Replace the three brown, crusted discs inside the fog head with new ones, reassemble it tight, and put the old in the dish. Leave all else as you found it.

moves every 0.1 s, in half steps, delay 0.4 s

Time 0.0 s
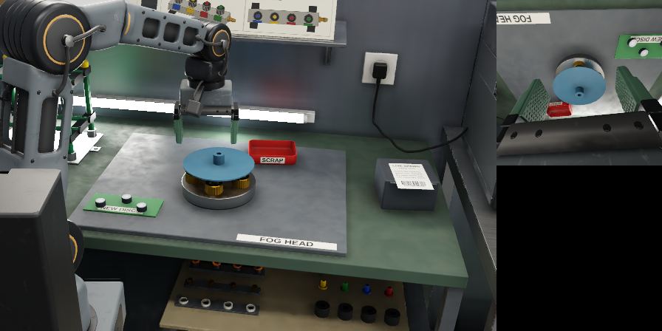C528 R484624514500600500400500497094e434554449

hold
B503500494
B509500479
B517499460
R501500501 B522499449
R503500500 B521499451
R501500499 B516499463
B508500482
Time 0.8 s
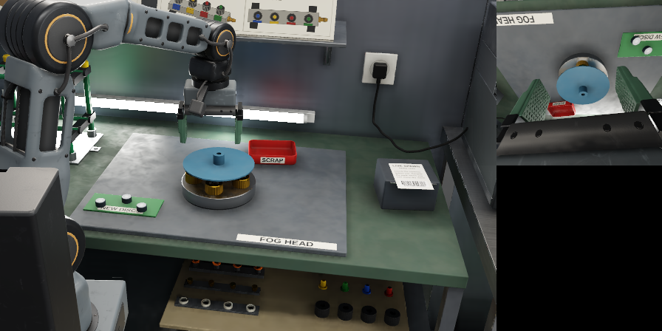C528 R490624514500600500400500503094e435554452

R497500500
hold
hold
hold
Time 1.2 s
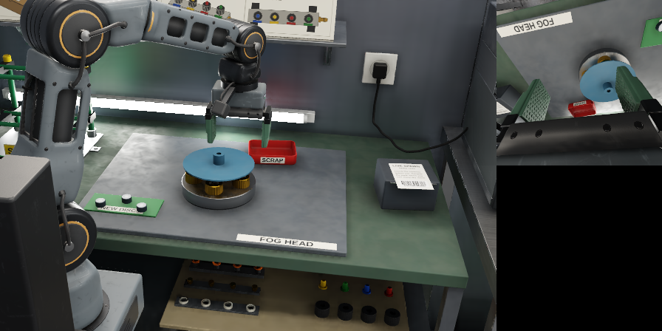C528 R501624513499600500401499515094e439554457

hold
R494500516500502500460
R488502538500504500460
R479510569500508500460
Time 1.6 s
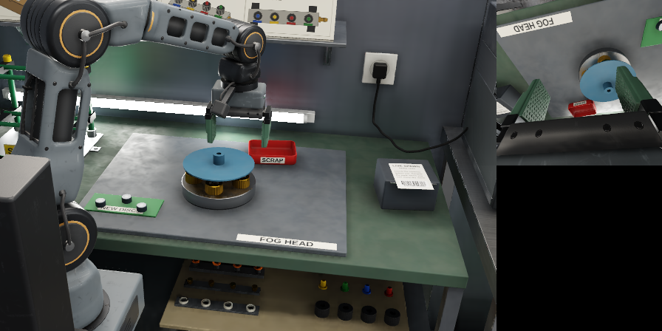C528 R500624513500600500401500514094e439554457

R469520595500510500500
R464540607500510500460
R465556603501512499466
R475550579503510500500
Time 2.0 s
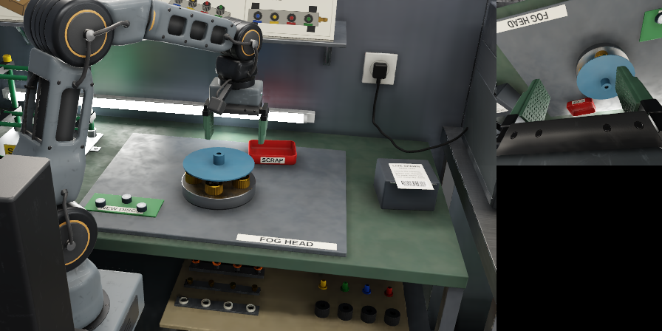C528 R497625521500600500402500518089e441555461

R485534551
R493516523
hold
hold
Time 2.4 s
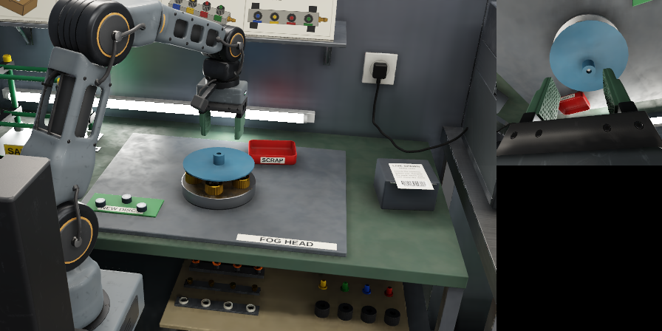C528 R490635542500600500403500525053e445560474

hold
R500502497
R500506494
R500514494
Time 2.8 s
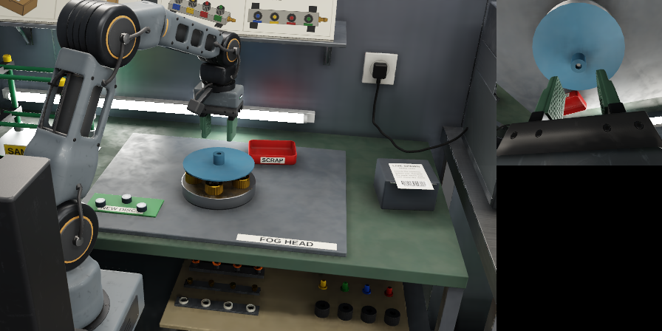C528 R489637545500600500403500526046e446561476

R500524500
R500538500
R500544500
R500542500
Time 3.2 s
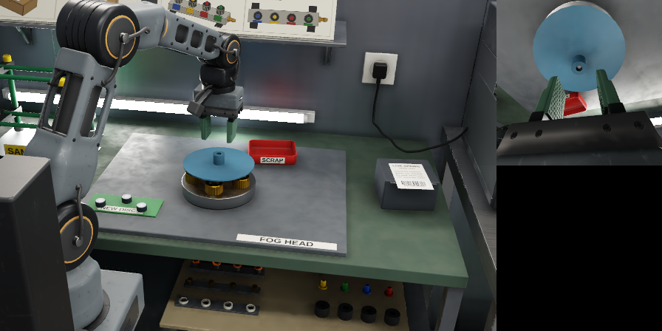C528 R489638544500600500403500526046e446561476

R500538500
R500528500
R500516500
hold
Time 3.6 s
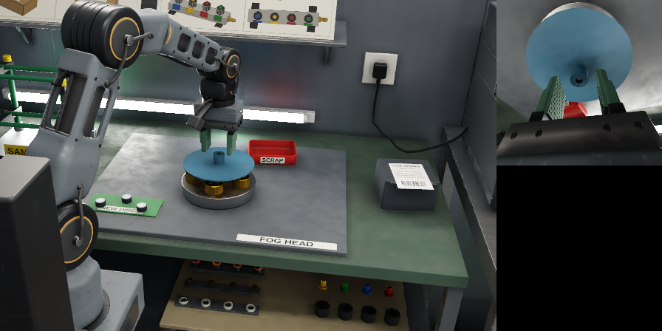C528 R489647544500600500403500526046e447563478

hold
R500500500500502500472
hold
hold
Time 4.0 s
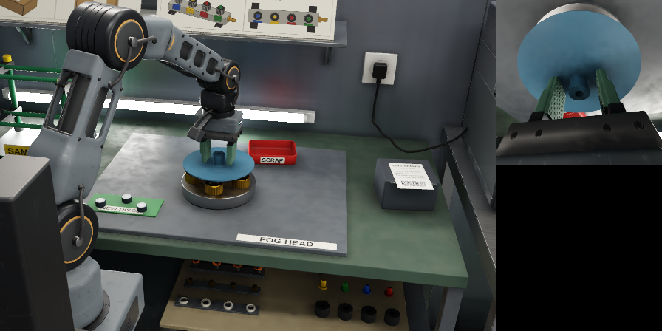C528 R489651544500600500403500526046e448564480

hold
hold
hold
hold
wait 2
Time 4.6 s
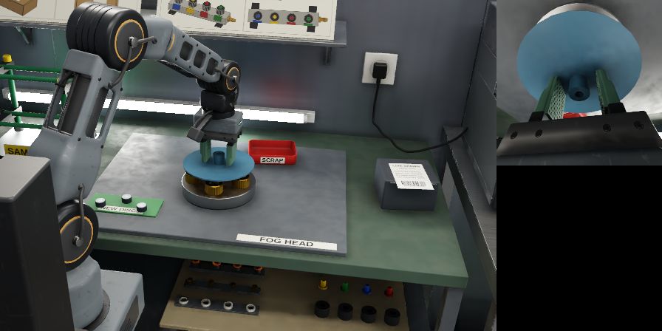C528 R489651544500600500404500527046e448564480

hold
hold
hold
R500484500500500500504
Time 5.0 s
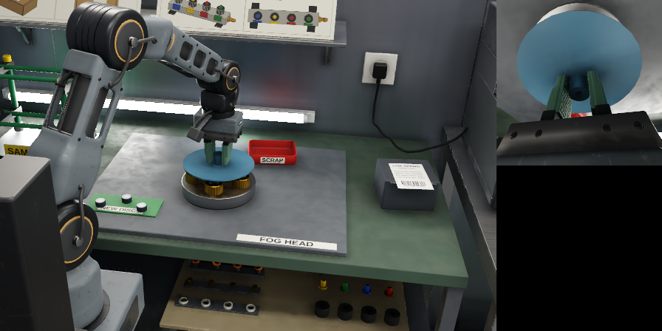C528 R489651544500600500404500527025e448564480

R500468500
R500462500
R497466500
R485480505
R467494513
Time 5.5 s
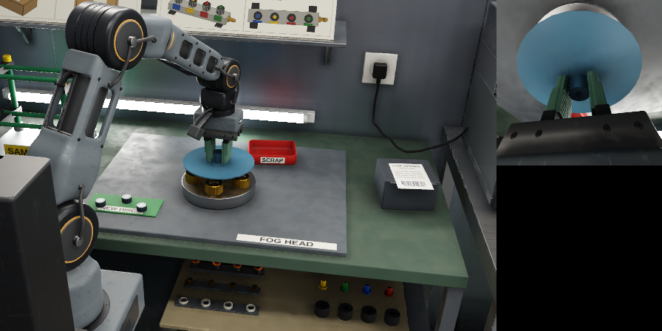C528 R489648544500600500404500527025e447563479

R436500524
R413500532
R397500538
R390502539
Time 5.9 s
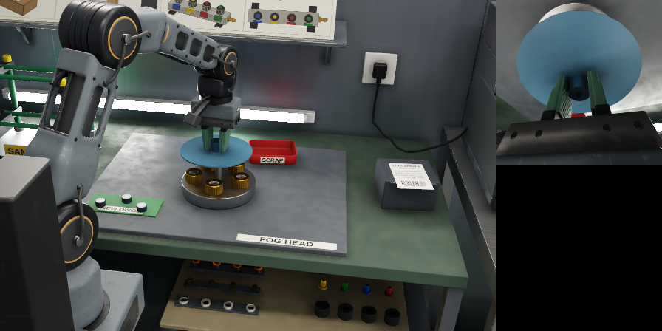C528 R485644546500600500404500527025e445562478

R395512538
R406528534
R428554527
R456574517
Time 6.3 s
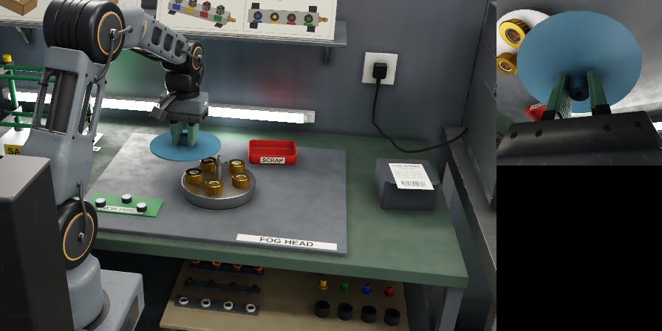C528 R464644553500600500404500527025e438561479

R481582507
R496578502
R500558500
R500536500
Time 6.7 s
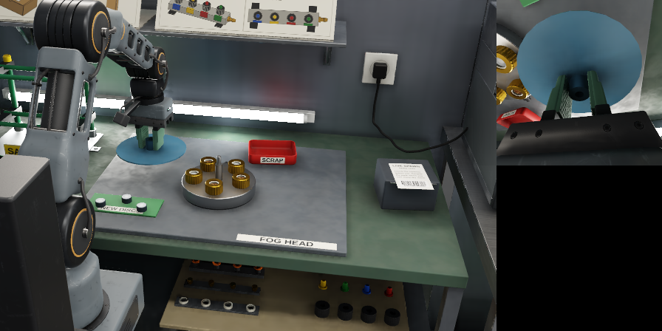C528 R448655559500600500404500527025e434564486

R500518500
R500508500
hold
R500500500
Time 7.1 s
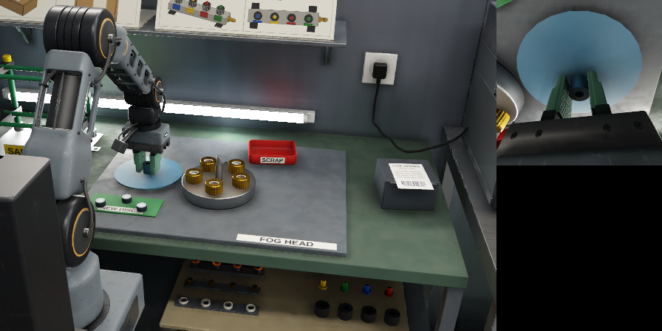C528 R447668559500600500404500527025e435568491

hold
hold
R501500499500500500513
hold
R500500500
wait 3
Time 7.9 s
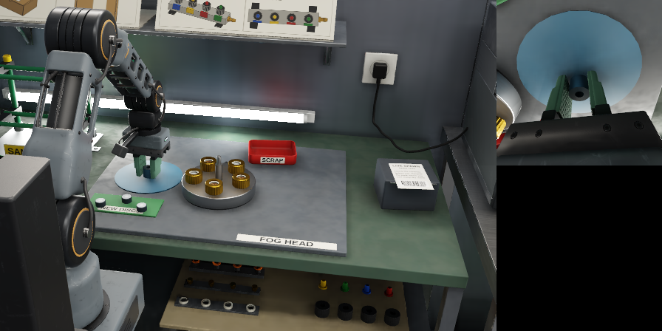C528 R447669559500600500404500527025e435568492

R500498500
R500484500
R500466500500502500509
R503446500500512500500
R507434498500528500500
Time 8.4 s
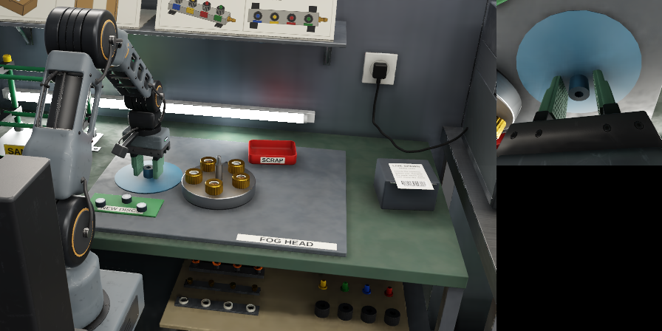C528 R447669559500600500404500527038e435568492

R514448499500560500500
R523472499500588500500
R533490499499602501500
R541496496499606501500
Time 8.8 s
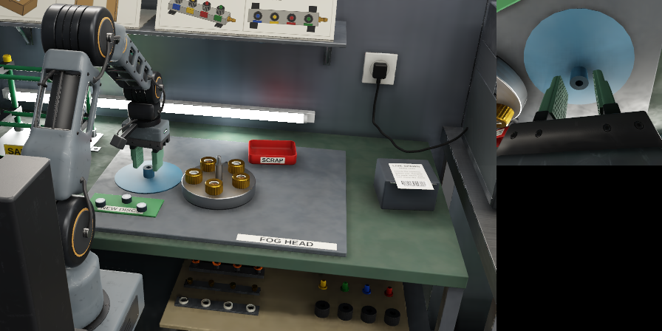C528 R447660559500600500406500533040e434565487

R548500494500608500500
R554500497501608499500
R558500498500608500500
R559500496500608500500
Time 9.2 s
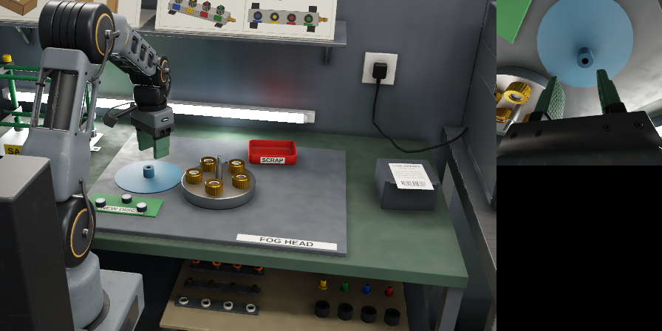C528 R453654559500600500446500584047e436564486

R559502494500608500500
R556500494500608500500
R551500497500606500500
R545500497501606499500
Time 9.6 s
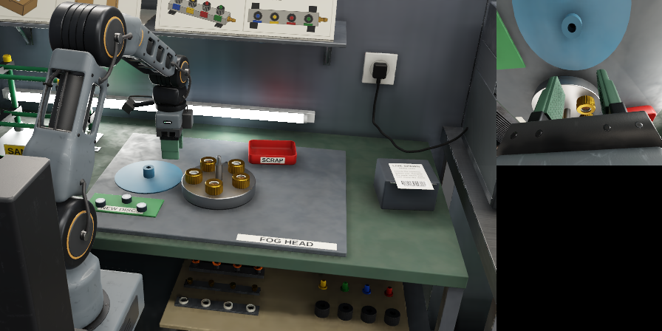C528 R465654558500600500525500597047e441566487

R537500498501606499500
R527500497500600500500
R517500499500576500500
R508500499500546500500
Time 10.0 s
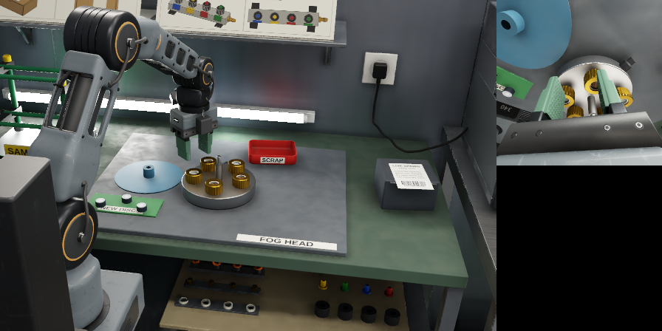C528 R477654557499600500588501548047e446567488

R503500500500522500500
hold
hold
R500510500
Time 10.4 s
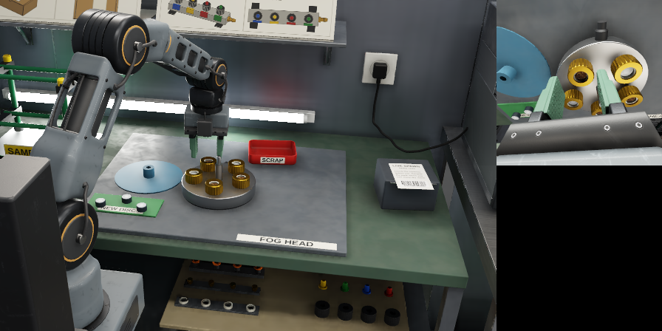C528 R482654557500600500599500485047e448568488

R500520500
R500526500
R500524500
R500518500
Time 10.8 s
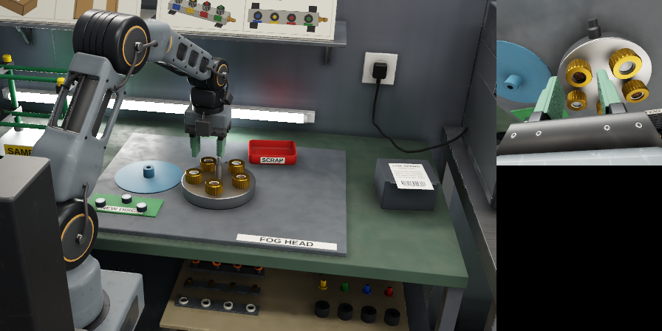C528 R483655557500600500598500479047e448569488

R501512501
hold
hold
R500500500500500500479
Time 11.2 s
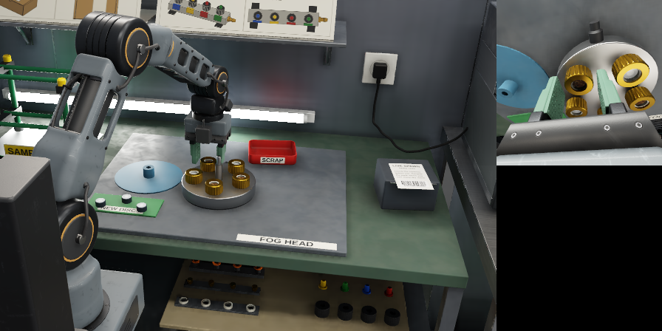C528 R483660557500600500598500479047e449570490

hold
hold
hold
hold
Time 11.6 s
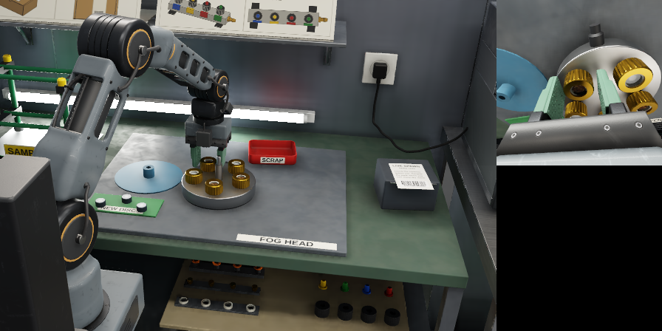C528 R483661557500600500598500479047e449570490

hold
hold
hold
R500500500499484499500
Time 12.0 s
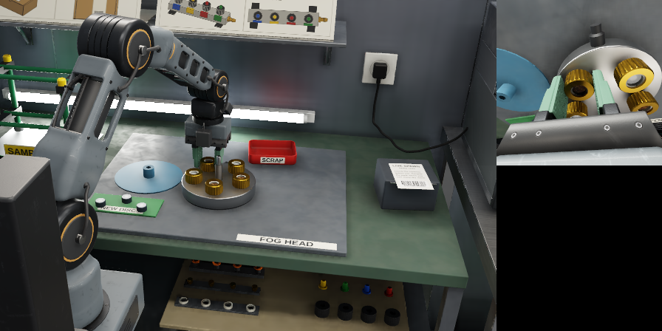C528 R482661557500600500598500479037e449570490

R500500500499462499500
R500500500500428500500
R501500499500400500500
R501500499500388500500
R501500499500388500500
R501500499500388500500
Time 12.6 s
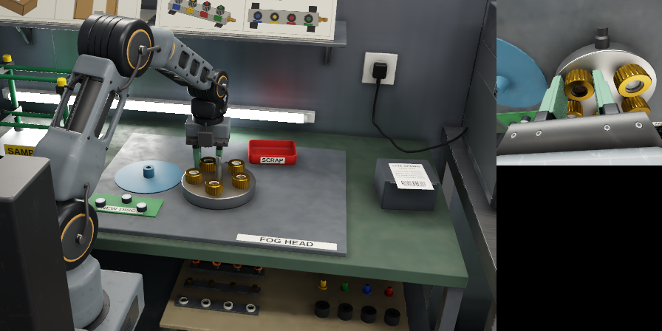C528 R482661557500600500600500508037e449570490

R501500499500386500500
R501500499500386500500
R501500499500388500500
R500500500500388500500
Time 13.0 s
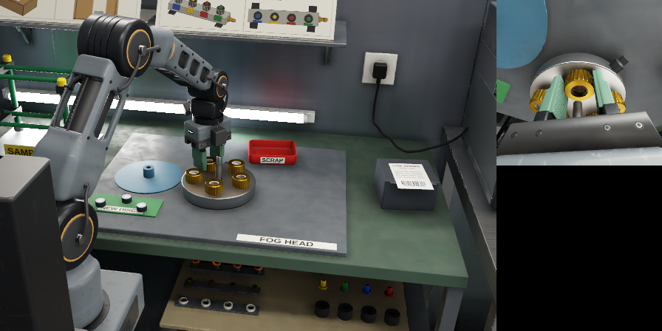C528 R482661557500600500560500580037e449570490

R501500501500386500500
R501500501500388500500
R501500501500388500500
R501500501500386500500
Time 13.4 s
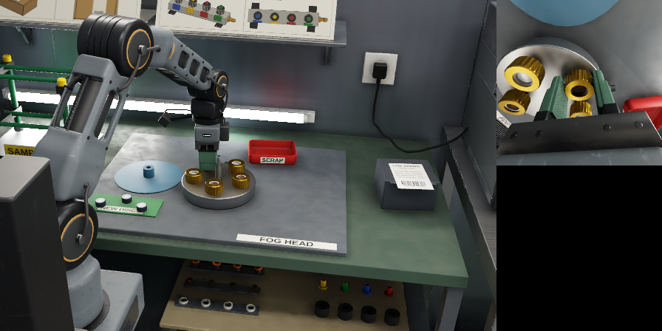C528 R482661557500600500479500598037e449570490

R501500501500388500500
R501500501500386500500
R501500501499386499500
R501500501499388499500
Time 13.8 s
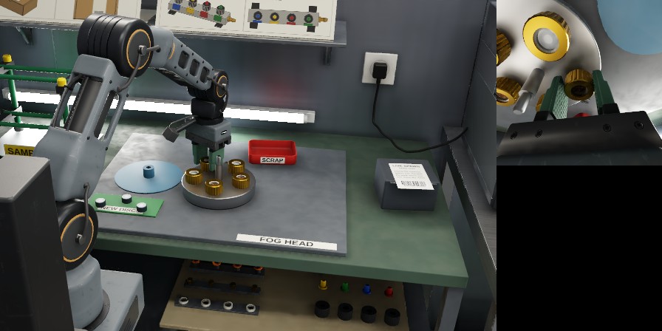C528 R482661557500600500412500548037e449570490

R500500500500388500500
R500500500500386500500
R500500500500386500500
R500500500500388500500
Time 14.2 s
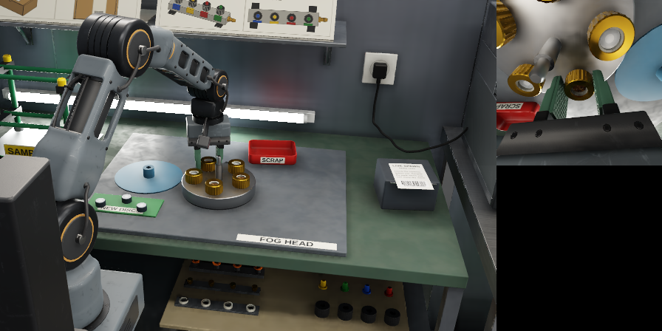C528 R483661557500600499406500465037e449570490

R500500500500388500500
R500500500500386500500
R500500500500388500500
R500500500500388500500
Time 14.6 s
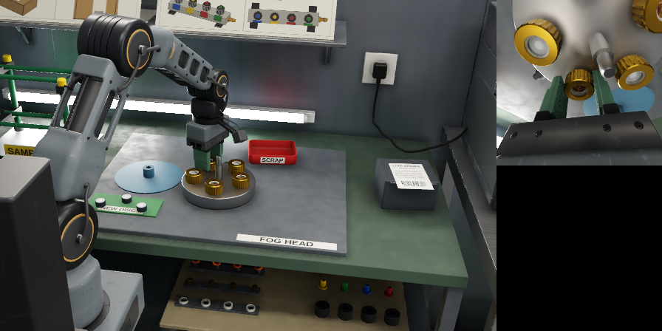C528 R483661557500600500465500406037e449570490

R500500500500394500510
R500500500500428500506
R500500500500476500500
R500500500500538500500
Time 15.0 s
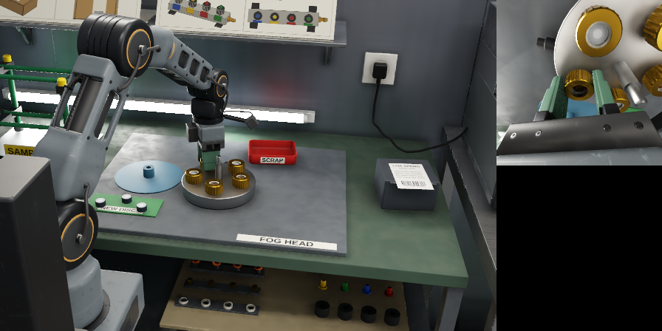C528 R483661557500600500547500412037e449570490

R500500500500590500500
R500500500500612500500
R500500500500616500500
R500500500500616500500
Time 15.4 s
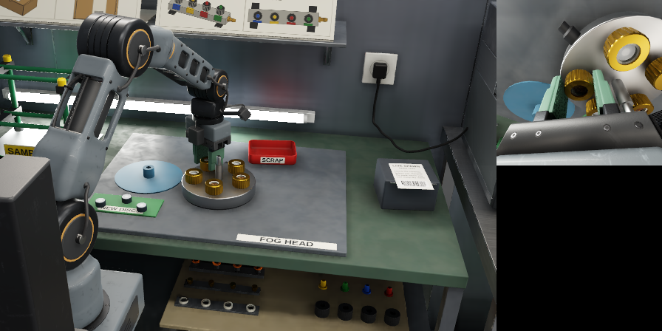C528 R483661557500600500563500422046e449570490

R500500500500616500500
R500498500500616500500
R500498500500616500500
R500500500500616500500
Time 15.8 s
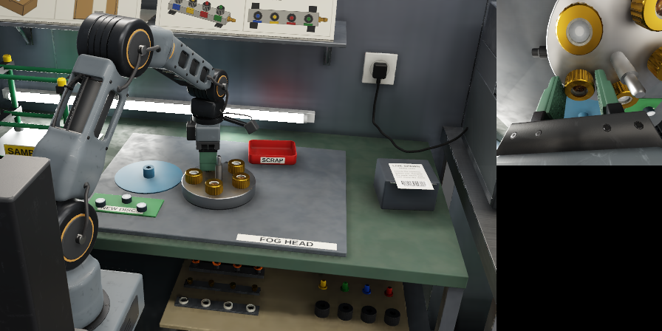C528 R483661557500600500483500402043e449570490

R500500500500616500500
R500500500500614500500
R500500500501614499500
R500500500501616499500
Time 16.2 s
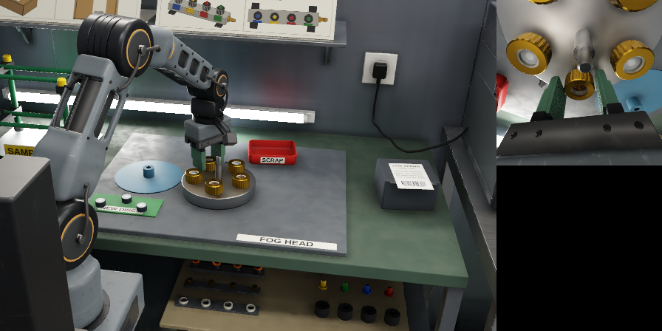C528 R483661557500600500413500451043e449570490

R500500500501616501500
R500500500501616501500
R500500500500618500500
R500500500500616500500
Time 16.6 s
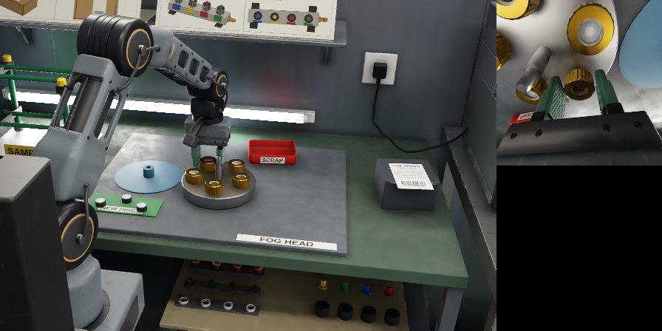C528 R483661557501600500406501535043e449570490

R500500500500616500500
R500500500500616500500
R500500500500616500500
R500500500503616500500
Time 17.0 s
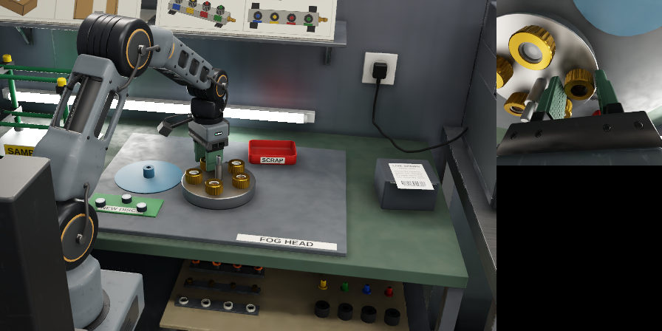C528 R482661557500600500467500595043e449570490

R500500500503614500500
R500500500500614500500
R500500500500616500500
R500500500500616500500
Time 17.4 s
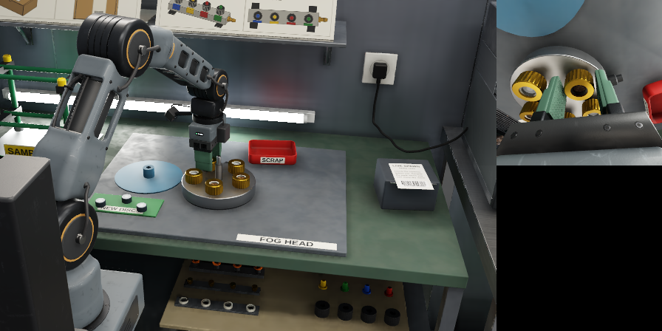C528 R483661557500600500553500585043e449570490

R500498500500610500483
R500500500500572500500
R500500500500534500500
hold
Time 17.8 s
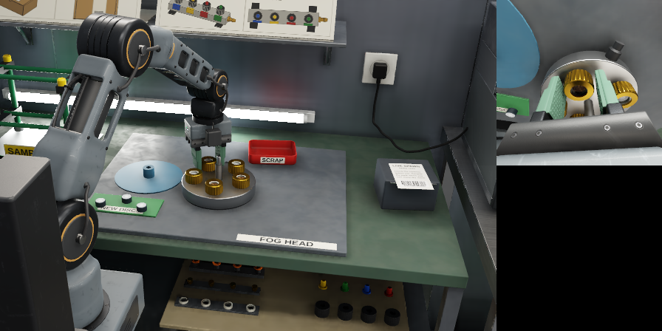C528 R483661557500600500599500514043e449570490

hold
hold
hold
R500500500500452500500
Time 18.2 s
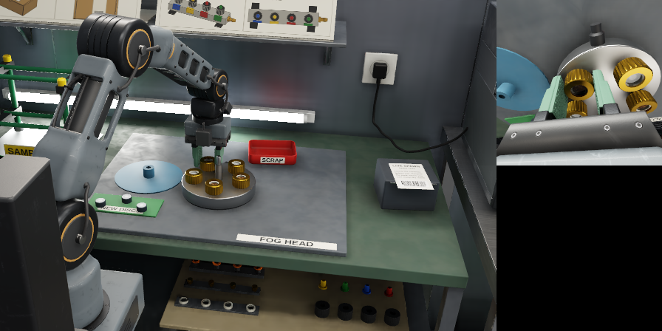C528 R482661557500600499598500479037e449570490

R500500500500402500500
R500500500500386500500
R500500500500386500500
R500500500500384500500
R500500500500382500500
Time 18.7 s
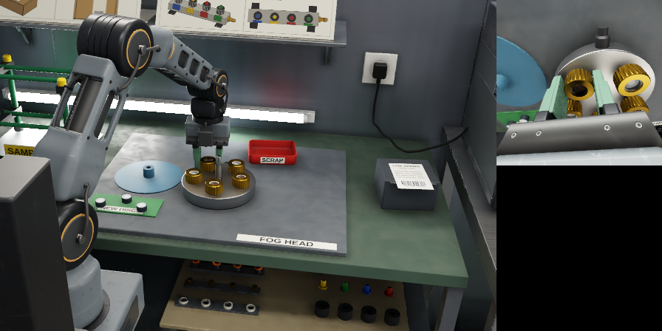C528 R482661557500600500599500515037e449570490

R500500500500384500500
R500500500499386499500
R500500500499384499500
R500500500500384500500
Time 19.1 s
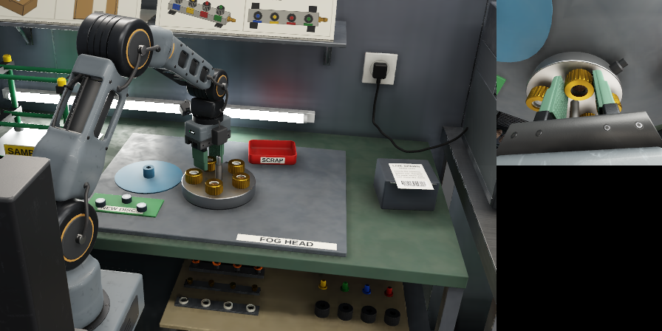C528 R482661557500600500551500586037e449570490

R500500500499384499500
R500500500499384499500
R500500500497384500500
R500500500499384499500
